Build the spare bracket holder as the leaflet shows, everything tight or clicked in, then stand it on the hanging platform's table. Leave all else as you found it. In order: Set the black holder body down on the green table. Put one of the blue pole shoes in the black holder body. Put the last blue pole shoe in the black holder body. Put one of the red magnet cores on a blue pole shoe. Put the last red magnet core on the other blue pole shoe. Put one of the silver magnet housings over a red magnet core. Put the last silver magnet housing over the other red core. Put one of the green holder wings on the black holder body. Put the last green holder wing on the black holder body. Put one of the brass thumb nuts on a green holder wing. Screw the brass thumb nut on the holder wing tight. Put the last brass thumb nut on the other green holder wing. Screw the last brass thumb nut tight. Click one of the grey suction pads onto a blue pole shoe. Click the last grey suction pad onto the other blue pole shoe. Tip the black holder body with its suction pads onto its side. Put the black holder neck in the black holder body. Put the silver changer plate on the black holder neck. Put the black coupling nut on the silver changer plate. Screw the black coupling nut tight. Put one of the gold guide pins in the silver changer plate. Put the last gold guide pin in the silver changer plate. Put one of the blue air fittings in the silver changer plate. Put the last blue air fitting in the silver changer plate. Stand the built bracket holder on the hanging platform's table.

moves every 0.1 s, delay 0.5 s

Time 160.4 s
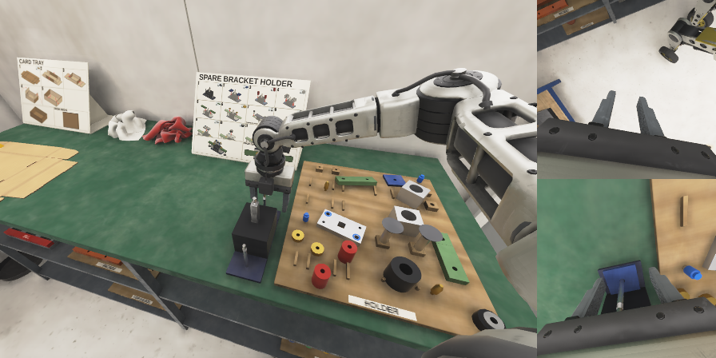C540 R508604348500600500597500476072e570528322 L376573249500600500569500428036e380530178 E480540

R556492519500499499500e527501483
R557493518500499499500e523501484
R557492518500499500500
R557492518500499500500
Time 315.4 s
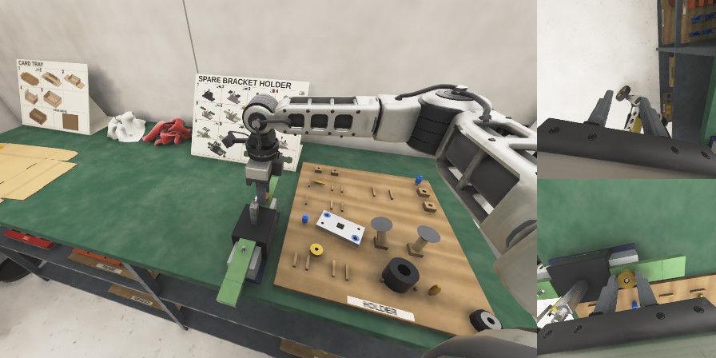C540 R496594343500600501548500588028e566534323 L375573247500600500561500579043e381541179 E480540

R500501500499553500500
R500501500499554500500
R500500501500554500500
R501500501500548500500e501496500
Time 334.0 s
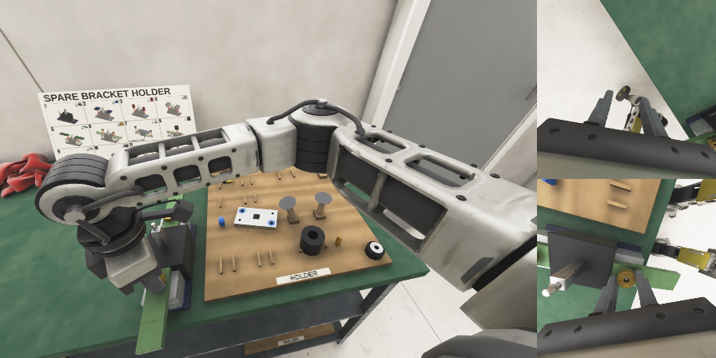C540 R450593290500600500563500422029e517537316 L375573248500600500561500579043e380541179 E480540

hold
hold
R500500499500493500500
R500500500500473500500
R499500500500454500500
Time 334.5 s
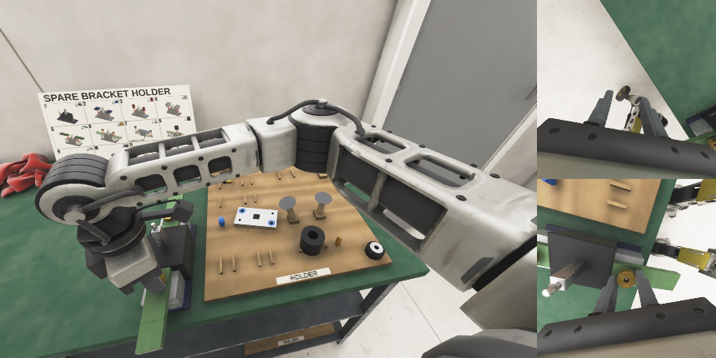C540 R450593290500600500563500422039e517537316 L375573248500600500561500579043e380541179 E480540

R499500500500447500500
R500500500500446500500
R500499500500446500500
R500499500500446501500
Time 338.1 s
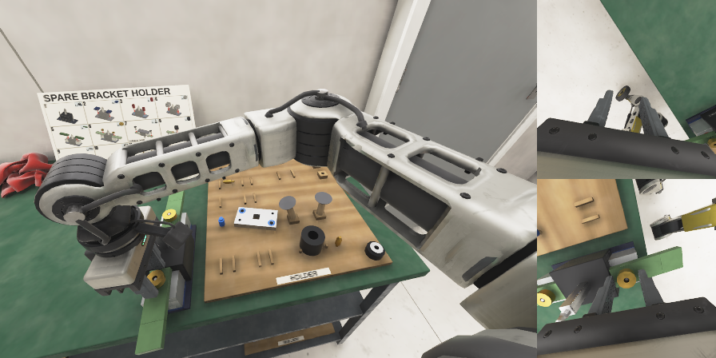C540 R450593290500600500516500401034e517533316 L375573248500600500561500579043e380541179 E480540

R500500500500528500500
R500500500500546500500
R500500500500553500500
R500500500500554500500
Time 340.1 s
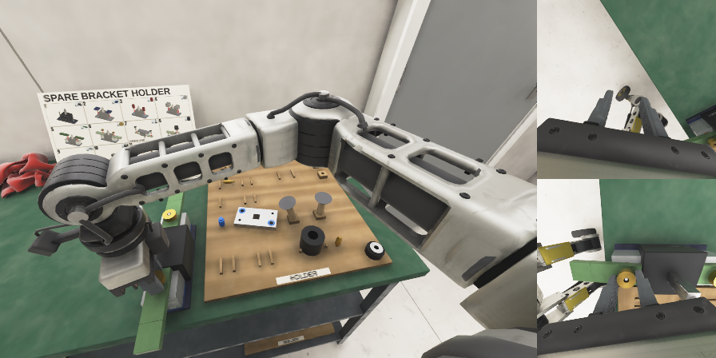C540 R450593290500600500476500597029e517534316 L375573248500600500561500579043e380541179 E480540

R498501501501554500500
R498501501501554500500
R499501501501554500500
R499501501501554500500
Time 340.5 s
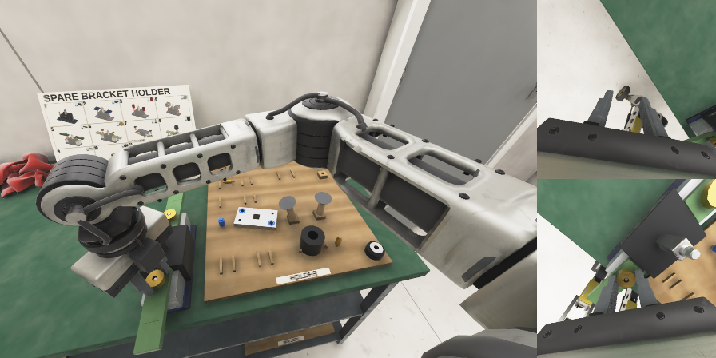C540 R450593290500600500563500578029e517534316 L375573248500600500561500579043e380541179 E480540

R499501501500554500500e501506500
R499501501500555500500
R499501501501555500500
R499501501500547500500
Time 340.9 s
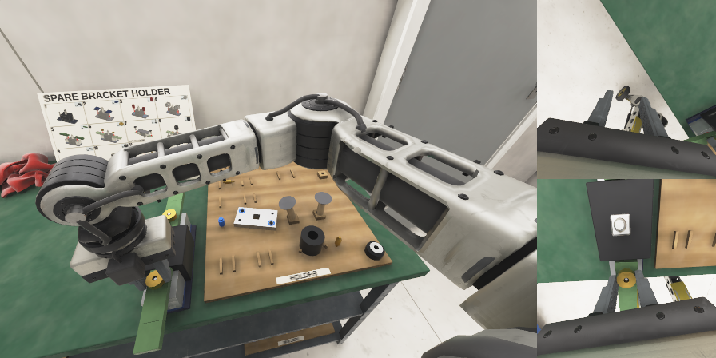C540 R450593290500600500599500517029e517535316 L375573248500600500561500579043e380541179 E480540

R500500501500526500500
R500500501500508500500
hold
hold
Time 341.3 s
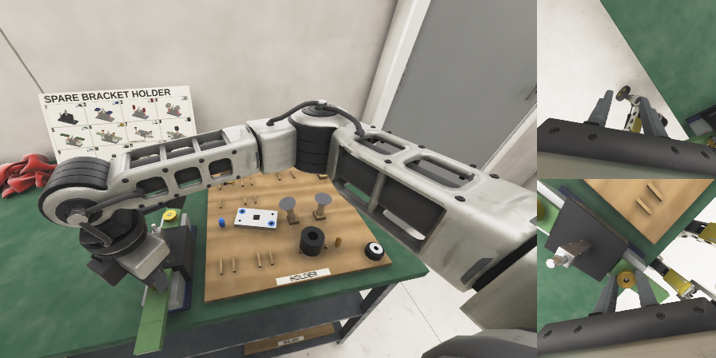C540 R450594290500600500573500432029e517537316 L375574248500600500561500579043e380541179 E480540

R500500501500500500514
R500500501500500500510
hold
hold
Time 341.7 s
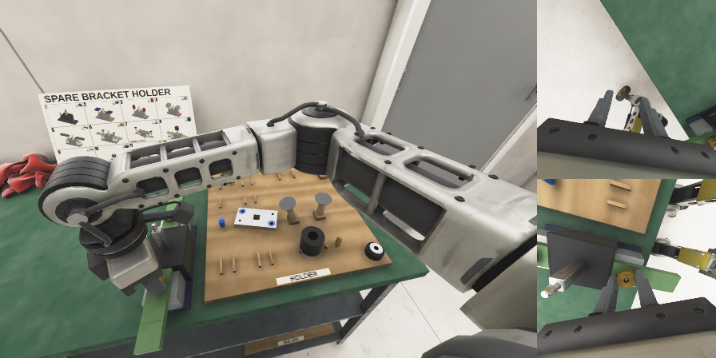C540 R450594290500600500563500422029e517537316 L375574248500600500561500579043e381541179 E480540

R500500499500493500500
R500500500500473500500
R500500500500454500500
R500500500500447500500
R500500499500447500500
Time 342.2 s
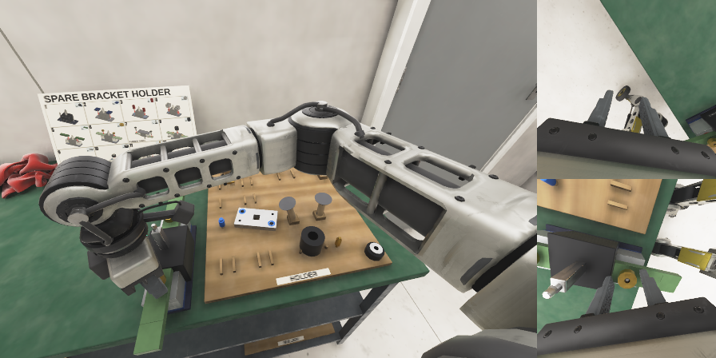C540 R450594290500600500563500422043e517537316 L375574248500600500561500579043e381541179 E480540

R500500500500447500500
R500500500500446500500
R500500500500446500500
R500500500500446500500
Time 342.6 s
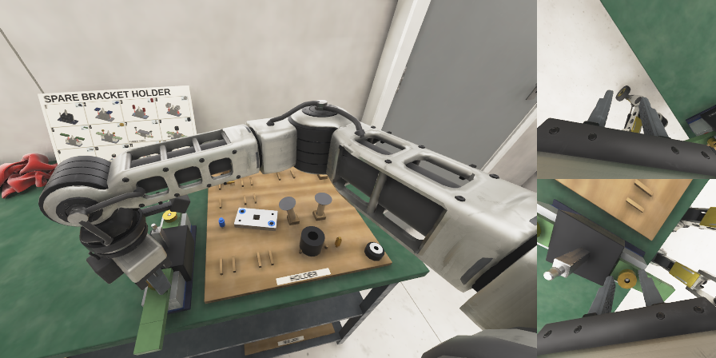C540 R450594290500600500592500460039e517537316 L375574248500600500561500579043e381541179 E480540

R500500500500446501500
R499500500500446501500
R500500501500446500500
R500500500500446500500
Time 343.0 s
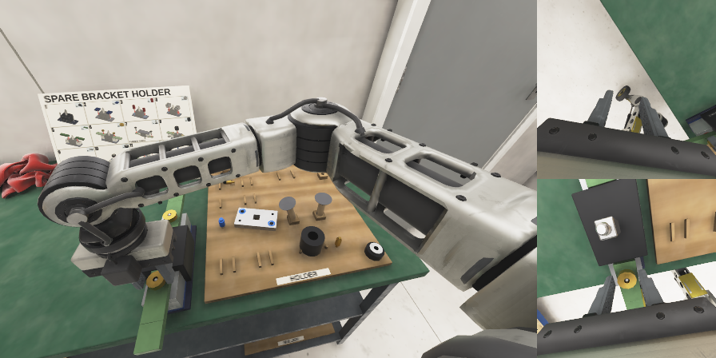C540 R450594290500600500587500549039e517536316 L375574248500600500561500579043e381541179 E480540

R500500500500446500500
R500500500500446500500
R500500500500447500500
R500500500500447500500
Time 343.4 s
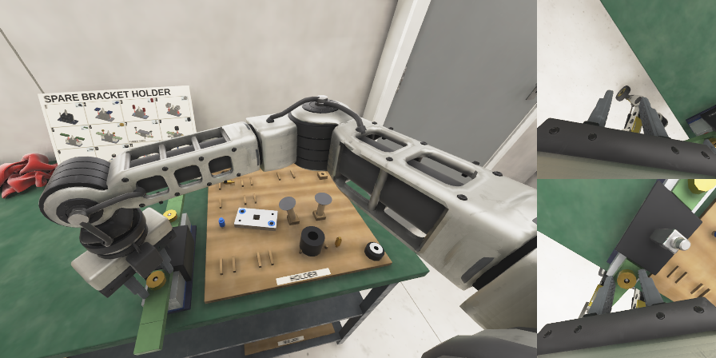C540 R450594290500600500523500597039e517535316 L375574248500600500561500579043e381541179 E480540

R500500500500446500500
R500500500500446500500
R500500500500446500500
R500500500500446500500
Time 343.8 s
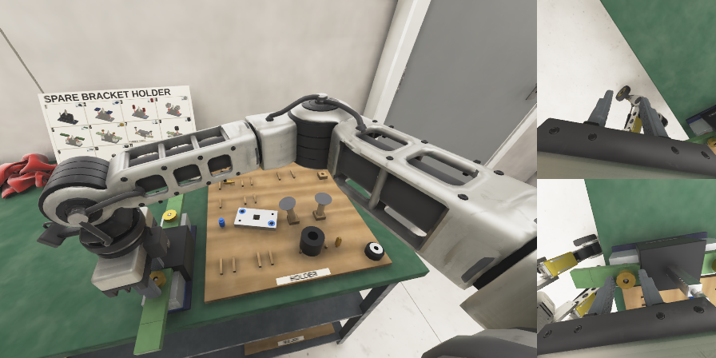C540 R450594290500600500445500583039e517535316 L375574248500600500561500579043e381541179 E480540

R500500500500446500500
R500500500500446500500
R500500500500446500500
R500500500500447500500
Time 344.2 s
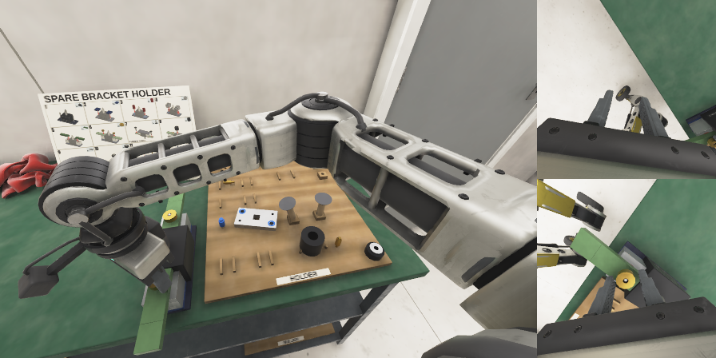C540 R450594290500600500401500516039e517534316 L375574248500600500561500579043e381541179 E480540

R500500500500447500500
R500500500500446500500
R500500500500446500500
R500500500500453500500
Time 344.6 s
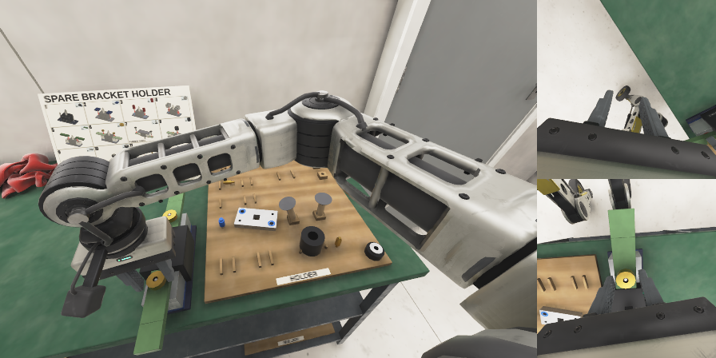C540 R450594290500600500416500447039e517534316 L375574248500600500561500579043e381541179 E480540

R500500500500473500500
hold
hold
R500500500500500500481
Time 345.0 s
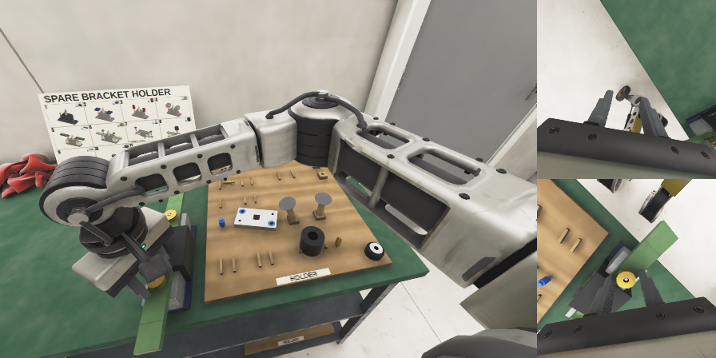C540 R450594290500600500481500402039e517534316 L375574248500600500561500579043e381541179 E480540

hold
hold
hold
R500500500500501500500
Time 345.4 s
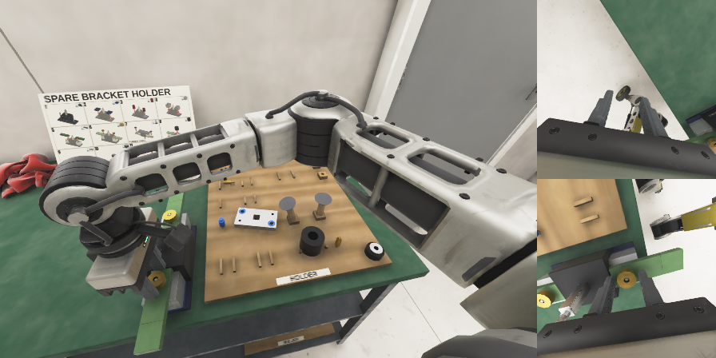C540 R450594290500600499515499401039e517534316 L375574248500600500561500579043e381541179 E480540

R500500500500517500500
R500500500500539500500
R500500500500551500500
R500500500500553499500
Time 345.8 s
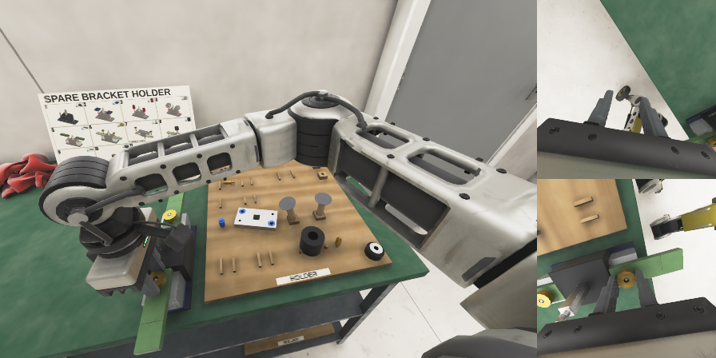C540 R450594290500600499515499401029e517534316 L375574248500600500561500579043e381541179 E480540

R500500500500553499500
R500500500500554500500
R500500500500554500500
R500500500500554500500
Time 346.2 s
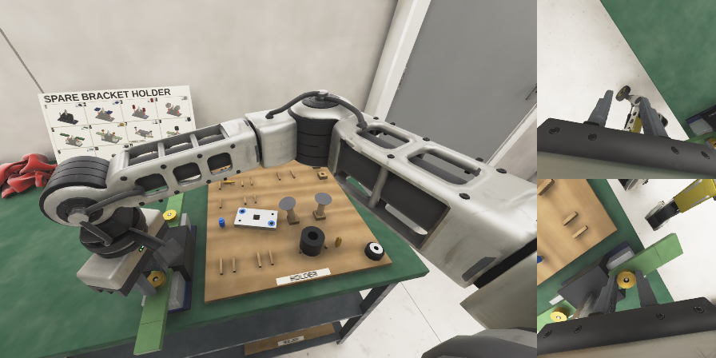C540 R450594290500600500467500406029e517534316 L375574248500600500561500579043e381541179 E480540

R499500499500554500500
R499500499500554499500
R499500499500554499500
R499500499500554500500
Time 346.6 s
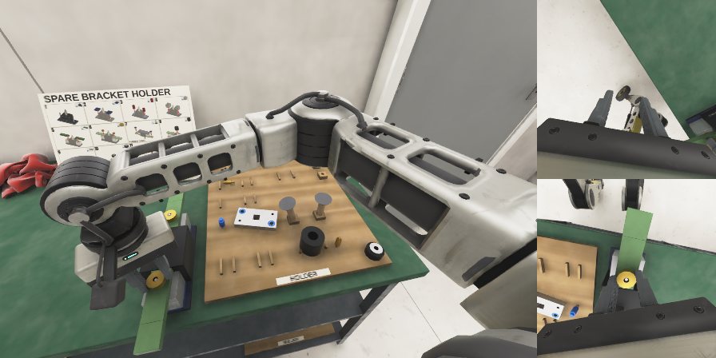C540 R450594290500600499405500469029e517534316 L375574248500600500561500579043e380541179 E480540

R499500500500554500500
R499500500500554500500
R498500500500554500500
R498500500500554500500
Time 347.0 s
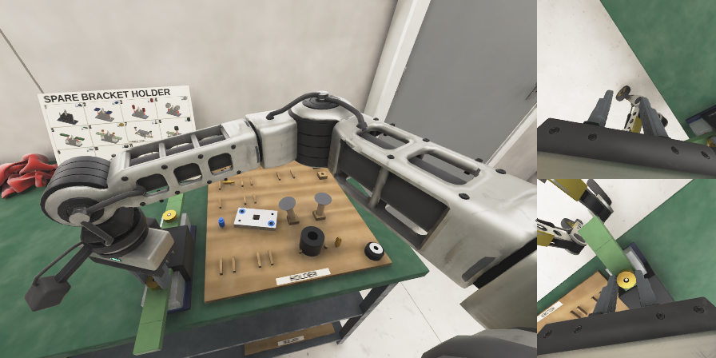C540 R450594290500600500413500549029e517534316 L375574248500600500561500579043e380541179 E480540

R498500500500554500500
R498500500500554500500e500504500
R498500500500554500500
R498500501500554500500
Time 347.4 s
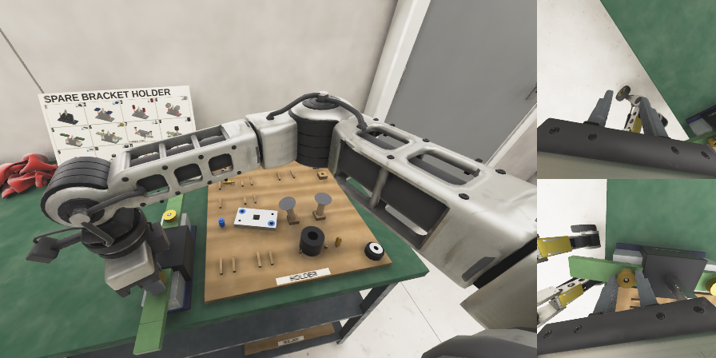C540 R450594290500600500477500597029e517534316 L375574248500600500561500579043e380541179 E480540

R498500501500554501500
R498500501501554501500
R498500501501554500500
R499500501501554500500
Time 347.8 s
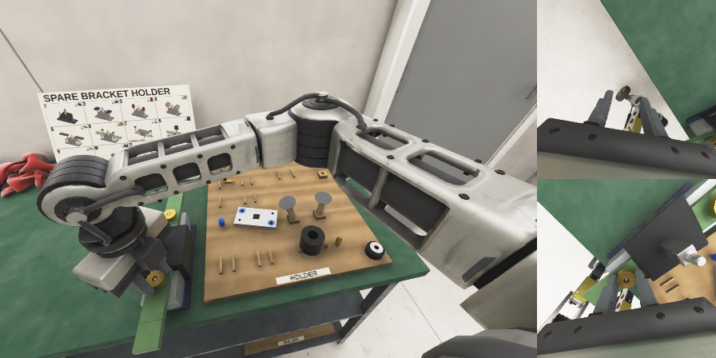C540 R450593290501600500546500589029e517534316 L375572247500600500561500579043e380541179 E480540

R499500501501554500500
R499500501500554500500
R499500501500554500500
R499500501500553500500e501505500
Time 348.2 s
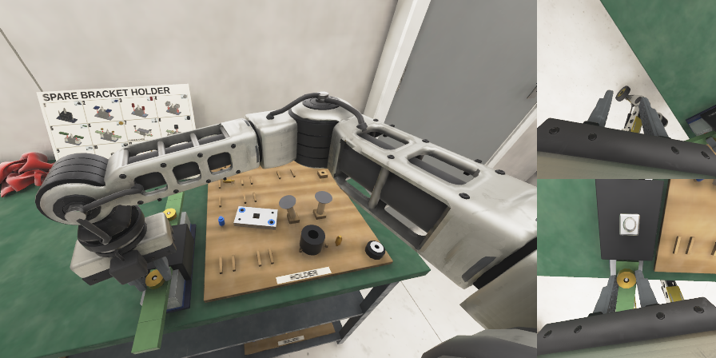C540 R450593290500600500596500526029e517534316 L375572248500600500561500579043e380541179 E480540

R499500501500538500500
R500500501500516500500
hold
hold
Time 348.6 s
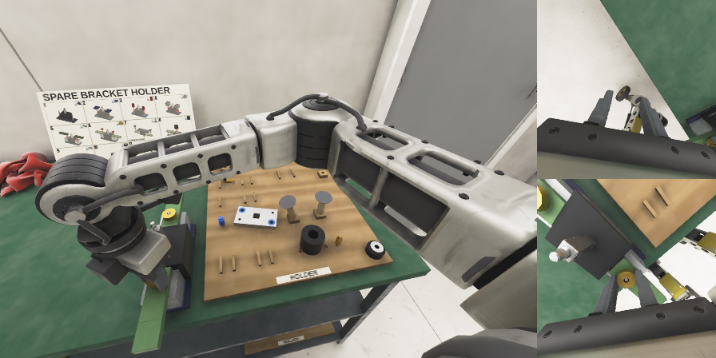C540 R450593290500600500579500439029e517535316 L375573248500600500561500579043e380541179 E480540

R500500501500500500514
R500500501500500500510
R500500500500499500500
R500500500500484500500
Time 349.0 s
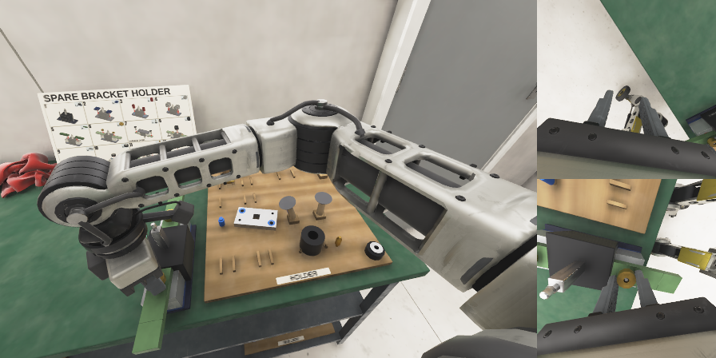C540 R450594290500600500562500422029e517537316 L375573248500600500561500579043e380541179 E480540

R500500500500462500500
R500500500500449500500
R500500500500446500500
R500500500500446500500
